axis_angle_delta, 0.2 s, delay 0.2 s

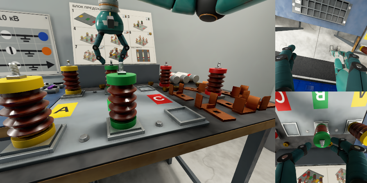R 606 -152 138, 19 -4 -98, 17 99 0, 49, tips 0 -34 145, 12 32 146, -12 32 146. L 478 406 298, 0 0 -100, 0 -100 0, 126, tips 0 75 145, 12 -74 147, -12 -74 147. Base. Camera 180 -43 143, 85 -44 -30, -46 -89 0

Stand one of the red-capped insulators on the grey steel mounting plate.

right position: -5.0 -7.7 3.7; rotation: -0.06 0.63 0.78 4.3; gripper: 5.8; thumb: 0.0 -0.4 0.0; index: 0.0 0.4 0.0; middle: 0.0 0.5 0.0
left position: 0.0 0.0 0.0
base: 0.0 0.0 0.0
